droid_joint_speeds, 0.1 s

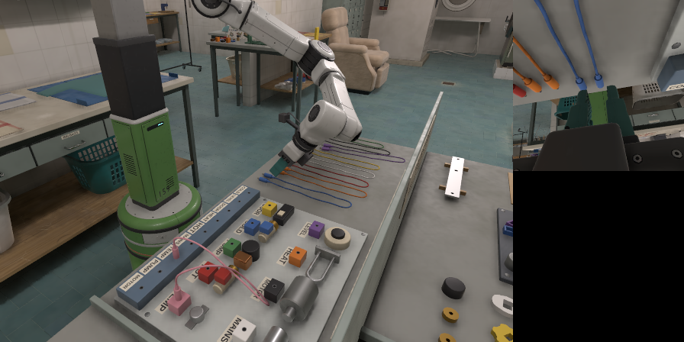R joints -40 62 108 90 -90 -94 -54, 620 -101 61, -58 0 -82, 0 -100 0, 22. Torso joints 568. Base. Camera 1000 -837 535, -45 73 -50, 85 52 -1

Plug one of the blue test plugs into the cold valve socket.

[-0.01, -0.07, 0.03, -0.12, -0.10, -0.08, 0.11, 0.77, -0.001, 0.000, 0.000, 0.00]
